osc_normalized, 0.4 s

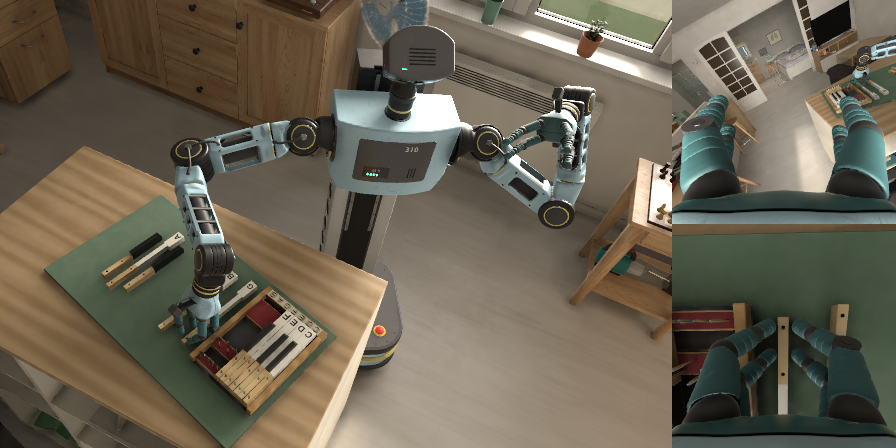R 487 -487 36, 25 -25 -93, -70 -71 0, 16, tips 19 -16 131, 19 16 131, -19 16 131, -19 -16 132. L 279 257 440, 74 -67 -8, -63 -65 -42, 112, tips 19 66 131, 19 -66 131, -19 -66 131, -19 66 131. Base. Camera 1109 -341 1184, -63 14 -76, 8 99 12

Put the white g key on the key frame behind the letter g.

[0.004, 0.007, -0.004, 0.003, -0.012, -0.014, 0.84, 0.000, 0.032, 0.000, 0.000, -0.031, 0.002, 0.000, -0.024, 0.000, 0.000, 0.038, -0.002, 0.000, 0.000, 0.000, 0.000, 0.000, 0.000, -1.00, 0.000, 0.000, 0.000, 0.000, 0.000, 0.000, 0.000, 0.000, 0.000, 0.000, 0.000, 0.000, 0.000, 0.000, 0.000]
